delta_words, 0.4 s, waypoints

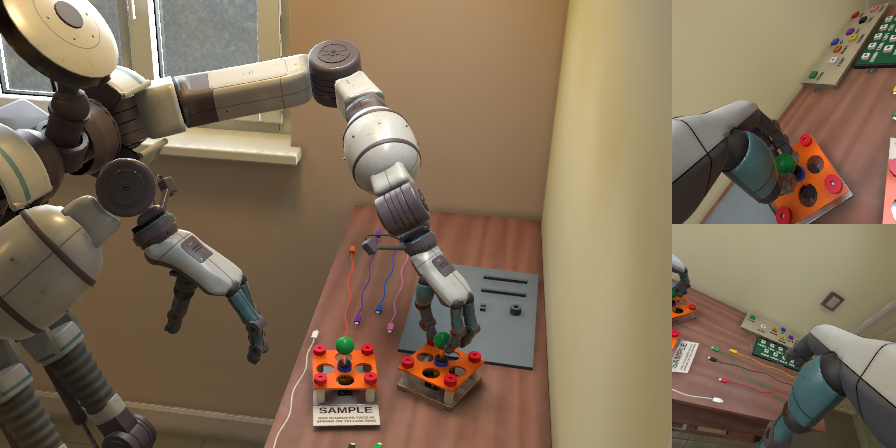R -170 741 1109, 0 100 0, 92 0 -40, 119, tips 21 -14 152, 30 130 154, 6 130 155. L 208 949 1417, 2 100 1, -76 1 65, 26, tips 22 -36 153, 34 -83 154, 9 -82 154. Base. Camera 1059, 0 45 89, 100 -1 0

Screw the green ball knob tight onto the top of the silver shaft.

R right 0 L right 1 up 1 near 1 cw 26 tipleft 1 close 15t501486496i499507498m500508497 B500500500
